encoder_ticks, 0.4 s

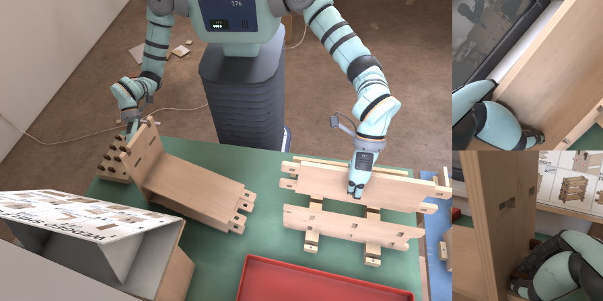R joints 31 20 -3 109 57 -94 74, 557 -165 971, 17 54 -82, 97 -22 6, 5, tips 14 29 104, 18 47 105, 5 47 104. L joints 48 48 -2 77 76 -99 34, 613 411 1015, 0 0 -100, -100 3 0, 6, tips 12 -28 105, 15 -47 105, 4 -47 105. Torso joints 267. Base. Camera 991 297 1692, -53 -26 -81, -23 96 -15
2399,2280,2019,3290,2695,982,2886,5,14,29,104,18,47,105,5,47,104,2595,2599,2021,2923,2911,918,2436,6,12,-28,105,15,-47,105,4,-47,105,267,0,0,2048

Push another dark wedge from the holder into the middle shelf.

2402,2280,2018,3288,2698,973,2892,14,14,24,104,17,53,105,4,53,106,2599,2599,2020,2923,2911,915,2438,0,12,-53,94,16,-32,98,4,-40,102,266,0,0,2048
